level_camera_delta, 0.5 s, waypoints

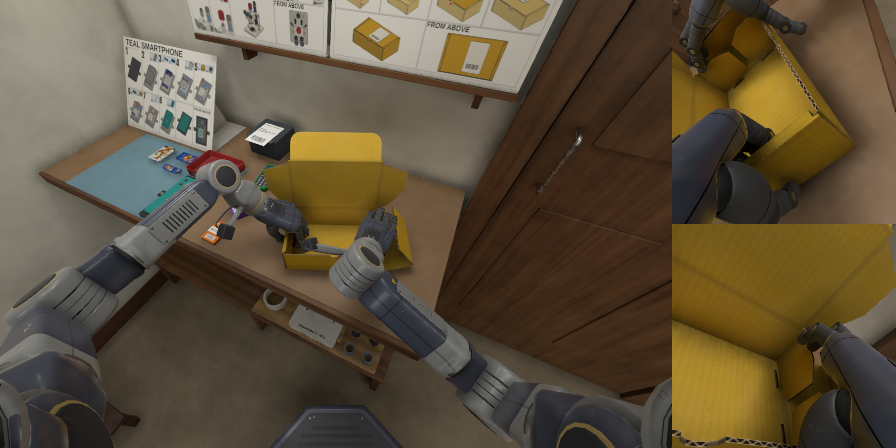R 77 547 387, 10 96 27, 33 -29 90, 96, tips 13 -35 107, 21 128 109, 5 129 109, -13 129 106, -30 123 86. L -116 568 414, 0 100 7, -100 0 3, 7, tips 15 -39 122, 21 -60 124, 4 -62 124, -12 -61 121, -27 -60 109. Base. Head 0 50. Camera 587, 0 77 64, 100 0 0

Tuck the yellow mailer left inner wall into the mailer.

R499510499497500501500t504502501i500500500m500488505r501500500l500500500 L500502500500500500493t501496499i500501500m500500500r500500500l500499499 B500500500
